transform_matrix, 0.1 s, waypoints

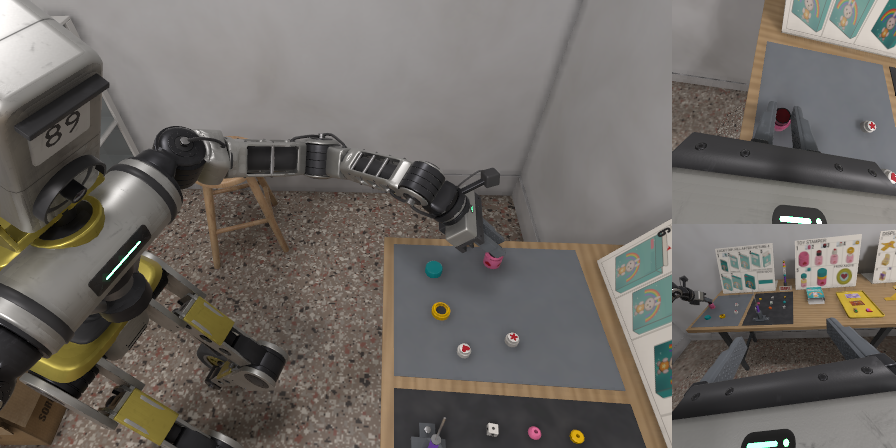R 260 -324 286, 89 34 -29, 39 -91 13, 110. L 630 342 56, 72 15 -68, 21 -98 0, 21. Base. Camera 568 -222 691, -29 60 -74, 93 37 -6
right matrix: 0.220 0.390 0.894 0.260 0.231 -0.911 0.340 -0.324 0.948 0.132 -0.291 0.286; gripper: 0.110
left matrix: 0.668 0.206 0.715 0.630 0.142 -0.979 0.149 0.342 0.731 0.002 -0.682 0.056; gripper: 0.021
base: 0.000 0.000 0.000

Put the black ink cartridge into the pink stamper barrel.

right matrix: 0.220 0.390 0.894 0.260 0.232 -0.911 0.340 -0.325 0.948 0.132 -0.291 0.286
left matrix: 0.673 0.197 0.713 0.630 0.137 -0.980 0.142 0.342 0.727 0.002 -0.687 0.050; gripper: 0.016
base: 0.000 0.000 -0.001
